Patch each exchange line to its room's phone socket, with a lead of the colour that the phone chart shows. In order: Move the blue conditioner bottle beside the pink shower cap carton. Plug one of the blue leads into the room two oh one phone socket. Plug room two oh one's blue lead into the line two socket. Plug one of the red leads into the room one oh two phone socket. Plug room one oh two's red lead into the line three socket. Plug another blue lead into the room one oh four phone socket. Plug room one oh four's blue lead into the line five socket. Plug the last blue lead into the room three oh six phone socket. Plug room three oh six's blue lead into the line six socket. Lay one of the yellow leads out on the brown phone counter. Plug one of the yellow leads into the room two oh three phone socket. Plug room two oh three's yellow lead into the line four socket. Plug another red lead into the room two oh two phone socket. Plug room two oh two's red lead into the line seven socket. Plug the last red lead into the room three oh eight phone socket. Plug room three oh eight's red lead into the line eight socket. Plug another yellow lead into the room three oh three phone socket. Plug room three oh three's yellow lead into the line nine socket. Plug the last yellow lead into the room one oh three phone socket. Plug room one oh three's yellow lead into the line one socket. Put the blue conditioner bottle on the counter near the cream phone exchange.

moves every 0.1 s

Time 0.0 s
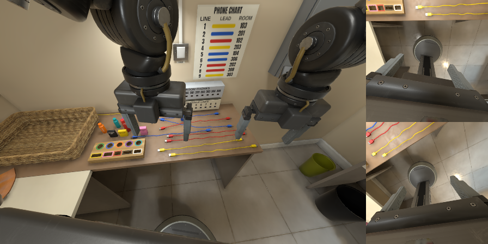C546 R552565298500600500599500488110e613492282 L488558295500600500599500488110e423471288

hold
B500500497
B500500489
B500500477
B500500464
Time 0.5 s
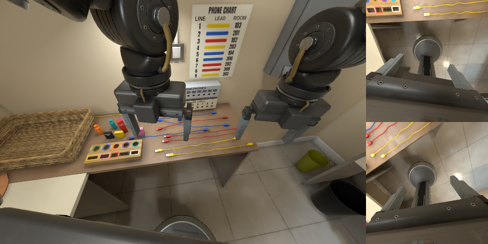C546 R552565298500600500599500488110e613492283 L488558295500600500599500488110e422471287

R502500499 B500500453
B500500444
B500500436
L501500500 B500500429
R501500499 B500500424
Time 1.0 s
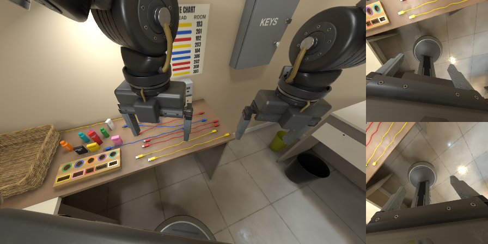C546 R552565298500600500599500488110e612492285 L488558295500600500599500488110e421471286

B500500418
B500500416
B500500417
B500500419
B500500421
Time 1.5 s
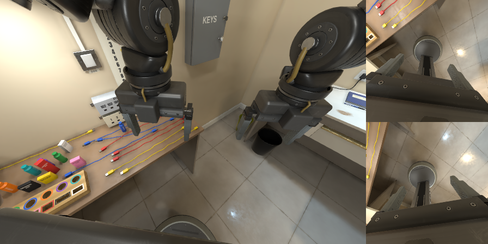C546 R552566297500600500599500488110e612492285 L488558295500600500599500488110e421471286

B500500427
B500500434
B500500442
B500500450
B500500462
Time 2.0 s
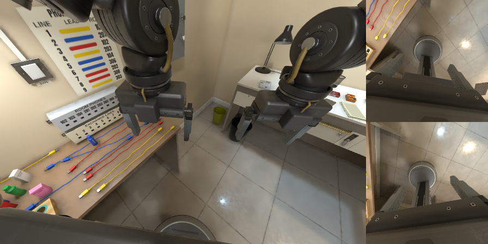C546 R552566297500600500599500488110e613492283 L488558295500600500599500488110e422471287

R498500501 B500500473
L498500500 B500500484
B502500495
B509500500
L499500500 B519500501
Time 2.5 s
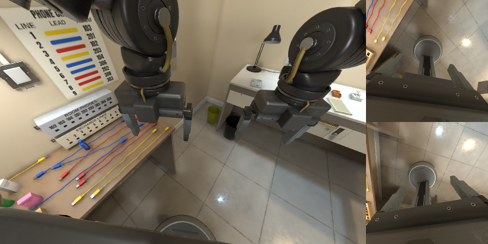C546 R552565298500600500599500488110e614492283 L488558295500600500599500488110e423471289

B531500501
B541500501
B550500500
B557500500
B564500500
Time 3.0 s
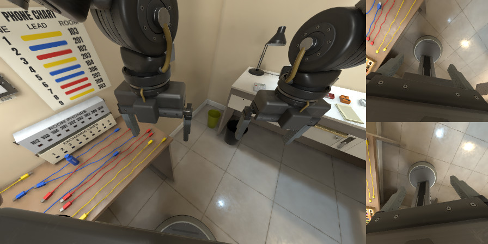C546 R552566298500600500599500488110e613492279 L488558295500600500599500488110e422471285

B568500500
B570500500
R500500501 B571500500
B570500500
B566500500
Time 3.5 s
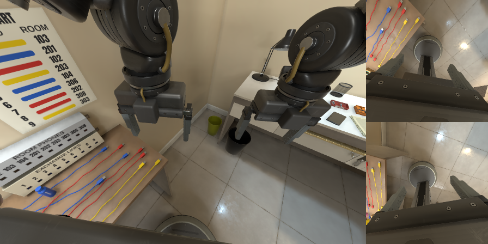C546 R552566298500600500599500488110e613492278 L488559295500600500599500488110e422471284

B562500500
B555500500
B547500500
B537500500
B526500500
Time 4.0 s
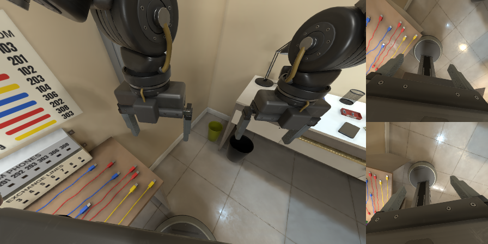C546 R552566297500600500599500488110e613492281 L488559295500600500599500488110e423471287

B515500500
B506500502
B501500507
B499500515
B499500525
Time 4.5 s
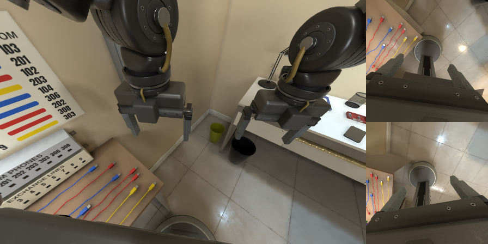C546 R552565298500600500599500488110e613492282 L488558295500600500599500488110e423471288

B500500535
R498500501 B501500544
B500500552
B500500559
L499499499 B500500567
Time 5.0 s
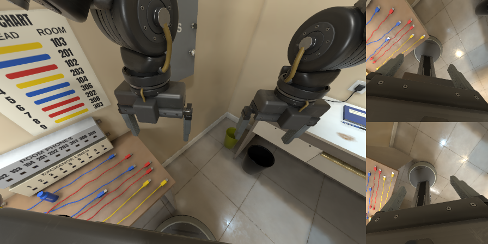C546 R552565298500600500599500488110e614492279 L488558295500600500599500488110e424471290

B500500571
R499500501 L499500500 B500500577
B500500581
B500500584
B500500584
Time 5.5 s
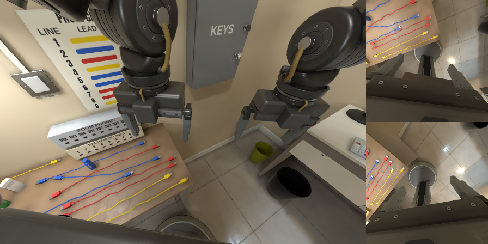C546 R552566298500600500599500488110e615492278 L487558295500600500599500488110e425471290

B500500586
B500500586
B500500584
B500500582
B500500579
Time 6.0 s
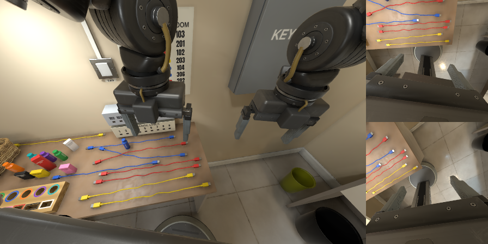C546 R552566298500600500599500488110e615492279 L487558295500600500599500488110e425471290

B500500575
B500500569
B500500560
B500500554
B500500547
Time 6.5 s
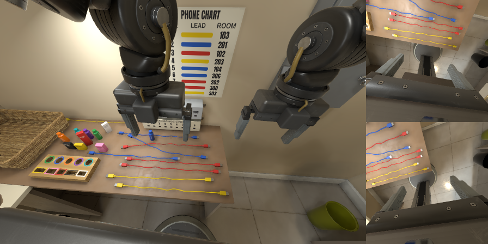C546 R552565298500600500599500488110e614492280 L487558295500600500599500488110e424471289

R501500499 B500500539
B500500529
L501500500 B500500519
R502500500 B500500510
hold
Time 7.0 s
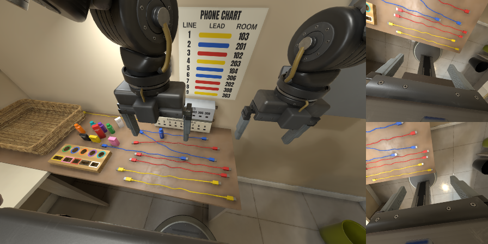C546 R552565298500600500599500488110e613492282 L488558295500600500599500488110e423471288

hold
R500500499
hold
hold
hold
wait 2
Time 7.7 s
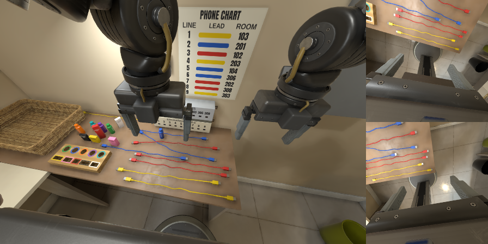C546 R552566298500600500599500488110e613492282 L488558295500600500599500488110e423471288

R500496500e500496500 L500496500e500496500
R500490500e500490500 L500490500e500490500
R500483500e500483500 L500483500e500483500
R500478499e500479500 L500478499e500479500
R500472500e500475498 L500472499e499476498
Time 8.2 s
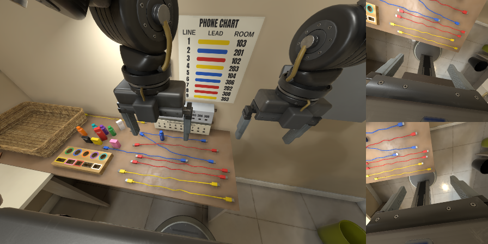C546 R552565297500600500599500488110e613493282 L488558295500600500599500488110e423472288

R500472500e499475498 L500472500e499476498
R499475500e500476499 L500475500e499477499
R499478499e500478500 L500478500e500478500
R500479500e500478500 L500479500e500478500
R500477500e500477500 L500477500e500477499
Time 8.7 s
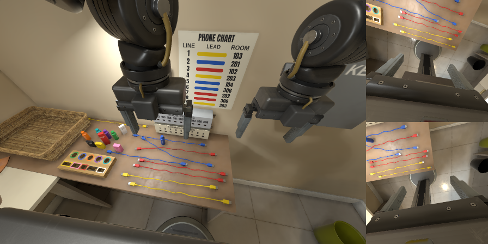C546 R552564298500600500599500488110e613492281 L488557295500600500599500488110e422472287

R500477500e500477500 L500477500e500477500
R500477500e500478500 L500478500e500478500
R500478500e500478500 L500479500e500478500
R500479500e500478501 L500479500e500478501
R500479500e500478501 L500479500e500478501
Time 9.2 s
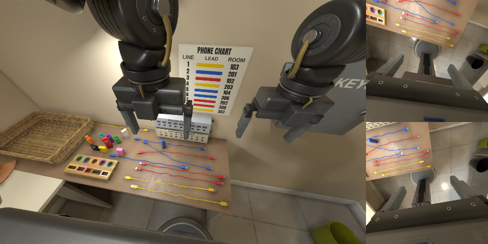C546 R552564298500600500599500488110e613492281 L488557295500600500599500488110e422472287

R500479500e500478501 L500478500e500478501
R500477500e500477500 L500477500e500477500
R500479499e500478501 L500479499e500478501
R500485499e501482503 L499485499e501480503
R500492500 L500492500e501488503
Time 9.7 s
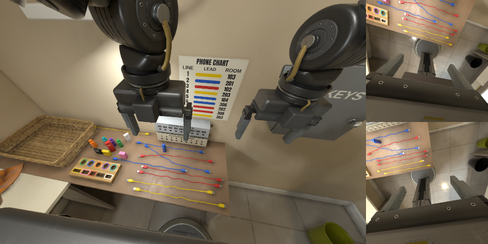C546 R552565298500600500599500488110e613493282 L488558295500600500599500488110e423472288

hold
L500500501
hold
hold
hold
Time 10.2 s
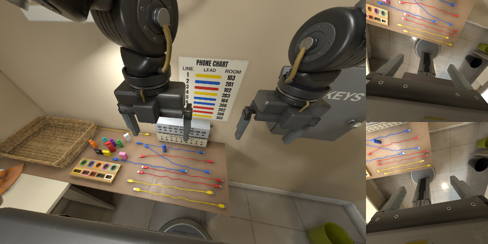C546 R552566298500600500599500488110e613492282 L488559295500600500599500488110e423471288

R500501500500503500500 L499501500500497500500
R501503500500506500500e500496496 L499504503500493500500
R502507501500512500500e500492491 L498509506500487500500
R503510501500518500500e499490489 L497513509500481500500
R504515501500525500500e501497495 L495519511500473500500
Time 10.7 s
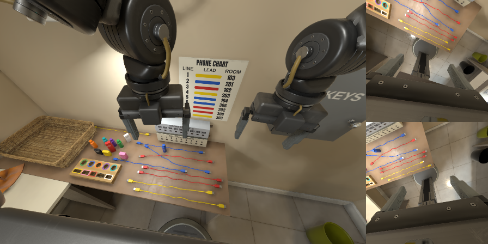C546 R553569298500600500595500469110e613490280 L487563297500600500600500509110e423473290

R504518501500531500500e503504503 L494523514500466500500
R505521502500536500500e504510508 L494527516500461500500
R506522503500538500500e505512509 L494527518500459500500
R507524502500540500500e505513510 L493528518500458500500
R507523501500540500460e505512509 L493528517500458500460
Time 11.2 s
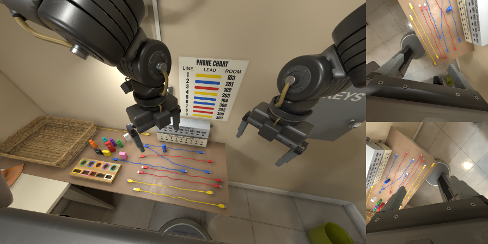C546 R556580299500600500558500419110e615494283 L483576305500600500571500570110e424479299

R506523501501540500460e504512509 L493528517501458500460
R506523501501540500460e504513509 L493528517501458500460
R506523501500540500460e503513509 L494528517500458500460
R506523501500540500460e503513510 L494528517500458499460
R506523502500540500461e503513510 L493528518500458500460
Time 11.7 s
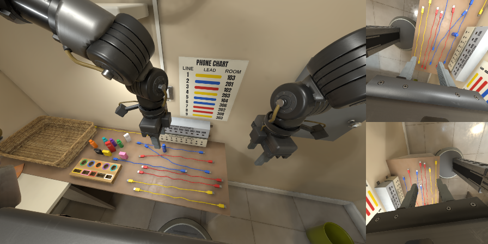C546 R559590299500600500500500400047e616500288 L480589313500600500514500599051e425488310

R506523502500541500500e503514510 L493528518500457500471
R506523502500541500500e503515509 L493529517500457500500
R506523501501540500500e503515509 L493528517501458500500
R506523501501540500500e503515509 L493528517501459500500
R506523501501540500500e503515509 L493528518500458500500
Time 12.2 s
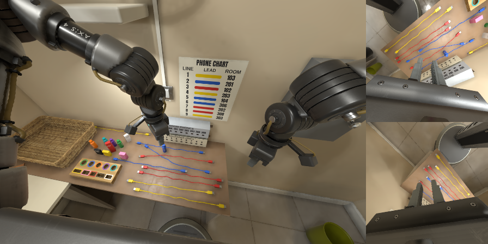C546 R562602300500600500436501423023e617508292 L477603322500600500444500583022e425499318

R506524501500540500500e503516509 L493529517500457500500
R506524502500540500500e503517508 L493528518500457500500
R506523502500540500500e503518508 L494528517501458500500
R507523501500541500500e504517507 L493528517500458500500
R507523501500541500500e504516506 L493528517500458500500
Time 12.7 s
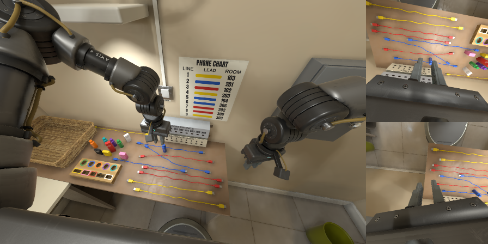C546 R565614301500600500402500482023e619517296 L474618331500600500403500524022e424511326

R507523501500541500500 L493529518500458500500
R506523501500540500500 L494528517501458500500
R505523502501540500500 L494528517501458500500
R506524502501540500500 L493528517500458500500e491535510
R506523502500540500500 L493528518500458500500e490537509
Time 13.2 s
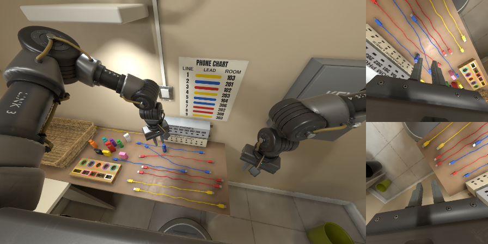C546 R568627302500600500417500556023e621527299 L470634340500600500416500446022e421527331

R506523501500540500500 L493528518500458500500e493533507
R506523501500540500500 L493528517500459500500e496528505
R506523501500540500500 L493527516500460500500e498527504
R507523501500540500500 L495527516501463500523e498525503
R506522501501537500500 L497530521501471500500
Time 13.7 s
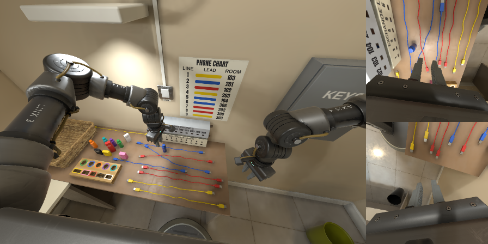C546 R571638303500600500466500594023e623536301 L467646348500600500463500407022e418541334

R505520501501534500500e503515501 L499536527500478500500
R504516501500529500500e500511502 L502541532500486500500
R504513502500523500500 L504542532
R503509501500516500500 L504534527501498500500
R502506500500510500500 L504522518
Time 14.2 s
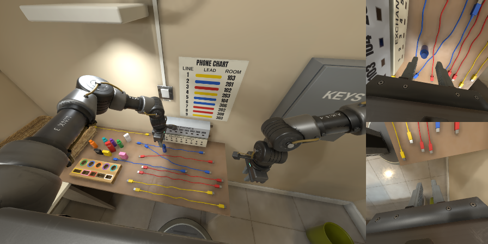C546 R573646303500600500513500599023e624542300 L467666363500600500485500401045e427557335

L502510509
hold
R499499499500500500500
hold
hold
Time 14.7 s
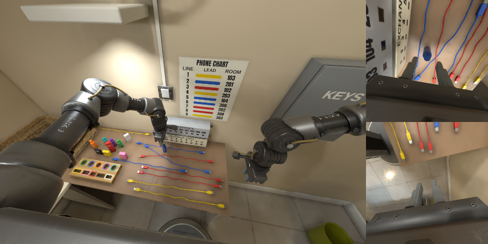C546 R573646303500600500515500599023e624543301 L468668364500600500485500401045e429560336

L501507500500501500500
L501515499
R500500500 L500524499
L500528500e504528497
L500530500
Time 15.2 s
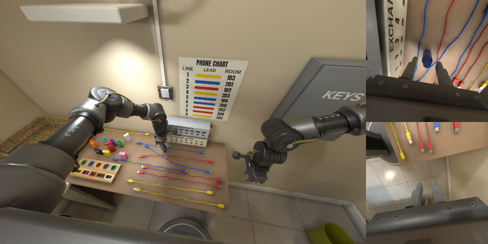C546 R573646303500600500515500599023e624543301 L468677364500600500484500401045e430567335

L500528499
L500521500
L500514499
L500505500
hold
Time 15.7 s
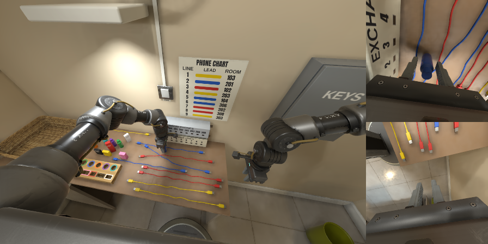C546 R573646303500600500515500599023e624543301 L468685364500600500484500401045e432575334

L500500500
L500500500500500500497
hold
L500500500500500500497
hold
L500500500500500500497
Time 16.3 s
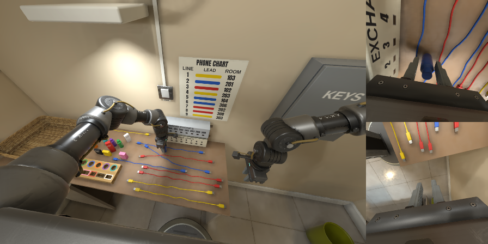C546 R573646303500600500515500599023e624543301 L468685364500600500484500401040e433575334

hold
L500500500500500500497
hold
L500500499500500500497
hold
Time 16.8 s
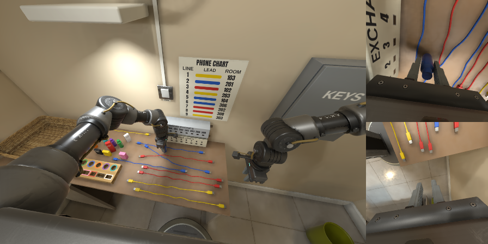C546 R573646303500600500515500599023e624543301 L468685364500600500484500401031e433575334

L500499500500500500497
hold
L500500500500500500497
hold
hold
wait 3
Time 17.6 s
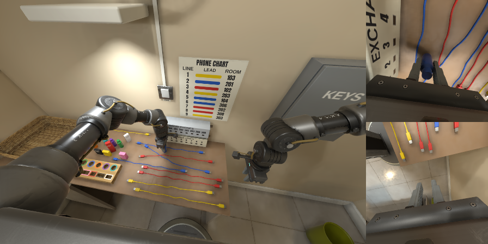C546 R573646303500600500515500599023e624543301 L468685364500600500484500401027e433575334

L499492500
L497484500
L487476501500499499500
L474474500
L458481501
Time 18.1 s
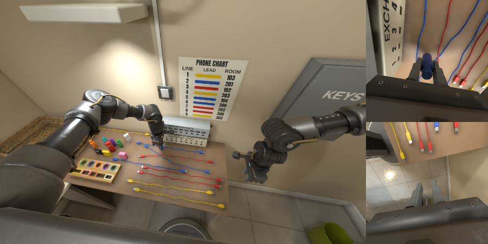C546 R573646303500600500515500599023e624543301 L461676364501600500485500401027e425569334

L447492500e459487495
L442500500
L442500501e456500488
L442501500
L442501500
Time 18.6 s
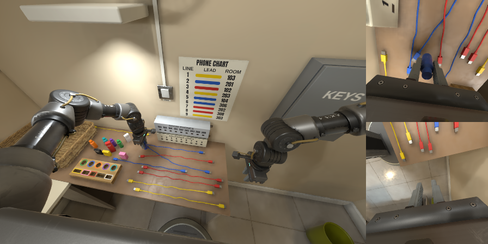C546 R573646303500600500515500599023e624543301 L433676364501600500485500401027e404566329

L442500501
L443500501e467502484
L445503501e471505484
L451507500
L468516500
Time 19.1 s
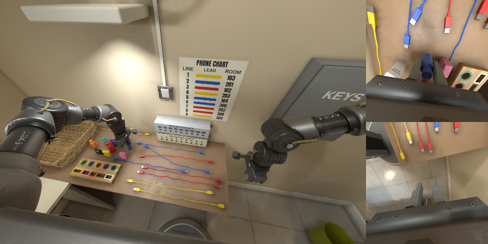C546 R573646303500600500515500599023e624543301 L406678365501600500485500401027e389567322

L487521500
L498521500
L501514500
L501508500
L500505500
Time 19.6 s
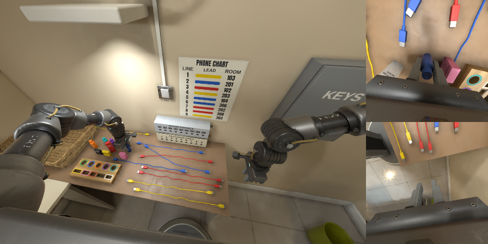C546 R573646303500600500515500599023e624543301 L404685365501600500485500401027e390573321

hold
L500503500500500500518
hold
hold
hold
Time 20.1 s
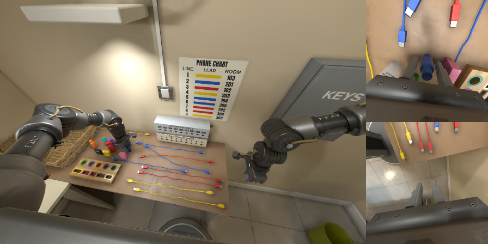C546 R573646303500600500515500599023e624543301 L405686365501600500485500401045e391574321

hold
L500499499
L500497499
L500492500
L500484501
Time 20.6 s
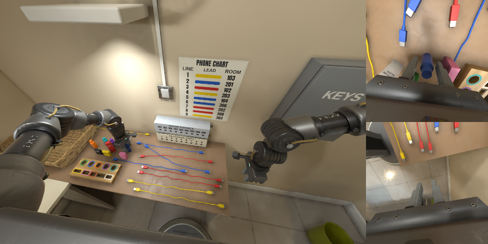C546 R573646303500600500515500599023e624543301 L405684365501600500485500401045e390573321

L500472500
L499461500
L500456499
L500457499e489470498
L500466500
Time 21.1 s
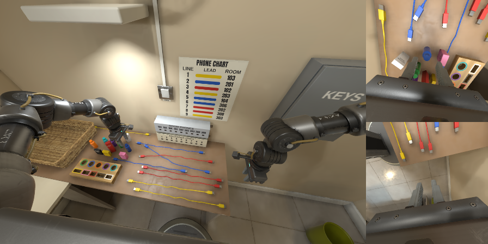C546 R573646303500600500515500599023e624543301 L404665365501600500485500401045e384561319

L500477500
L500488500
hold
hold
hold
hold
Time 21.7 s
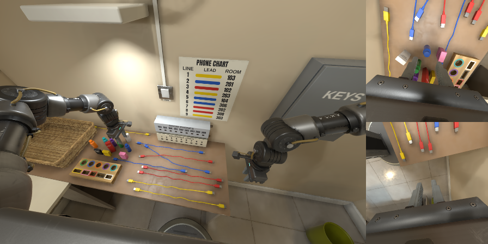C546 R573646303500600500515500599023e624543301 L404661365501600500485500401045e382556319

R494501506501500501500 L502499500500500501477
R486503513503500502500 L504499501500500502500
R475507525506500503500 L508498503501501504500
R465509535508499504500 L511497504501501506500
R459510541509499505500e472512519 L515498506502501508500
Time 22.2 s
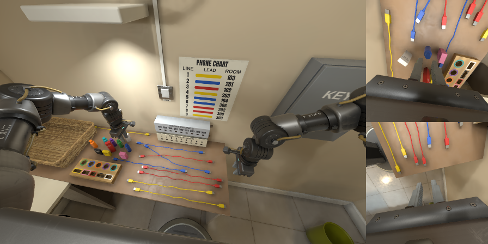C546 R564648312497600507515494599023e618546306 L407660366496600501484500401022e385556321

R457510543509499506500e472513518 L518500509502500510500
R457511542509500506500e472513516 L520506512502500511500
R458512543509500506500 L520511515501501510500
R461516545509499505500 L516520516501501507500e535524515
R467520546508499505500 L511523517501500504500e529525509
